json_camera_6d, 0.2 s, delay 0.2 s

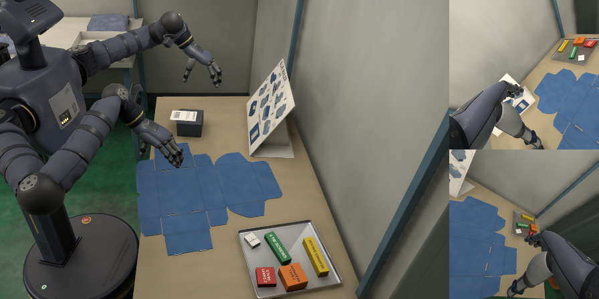R -190 20 1086, -5 78 63, 98 15 -12, 96, tips 15 -12 123, 21 106 124, 4 106 125, -13 107 122, -28 104 102. L -83 -241 1294, -5 78 63, -98 -15 12, 96, tips 15 12 123, 21 -106 124, 4 -106 125, -13 -107 122, -28 -104 102. Base. Camera 1780, 4 -78 -63
{"right": {"position": [-0.190, 0.020, 1.086], "rotation": [0.191, -0.610, 0.769, 0.981, 0.155, -0.121], "gripper": 0.096, "thumb": [0.015, -0.012, 0.123], "index": [0.021, 0.106, 0.124], "middle": [0.004, 0.106, 0.125], "ring": [-0.013, 0.107, 0.122], "little": [-0.028, 0.104, 0.102]}, "left": {"position": [-0.083, -0.241, 1.294], "rotation": [-0.191, 0.610, -0.769, -0.981, -0.154, 0.121], "gripper": 0.096, "thumb": [0.015, 0.012, 0.123], "index": [0.021, -0.106, 0.124], "middle": [0.004, -0.106, 0.125], "ring": [-0.013, -0.107, 0.122], "little": [-0.028, -0.104, 0.102]}, "base": [0.000, 0.000, 0.000]}

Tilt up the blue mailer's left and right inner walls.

{"right": {"position": [-0.198, 0.063, 1.079], "rotation": [0.085, -0.623, 0.778, 0.995, 0.088, -0.038], "gripper": 0.096, "thumb": [0.015, -0.012, 0.123], "index": [0.021, 0.106, 0.124], "middle": [0.004, 0.106, 0.125], "ring": [-0.013, 0.107, 0.122], "little": [-0.028, 0.104, 0.102]}, "left": {"position": [-0.084, -0.241, 1.293], "rotation": [-0.191, 0.610, -0.769, -0.981, -0.154, 0.121], "gripper": 0.096, "thumb": [0.015, 0.012, 0.123], "index": [0.021, -0.106, 0.124], "middle": [0.004, -0.106, 0.125], "ring": [-0.013, -0.107, 0.122], "little": [-0.028, -0.104, 0.102]}, "base": [0.000, 0.000, 0.000]}
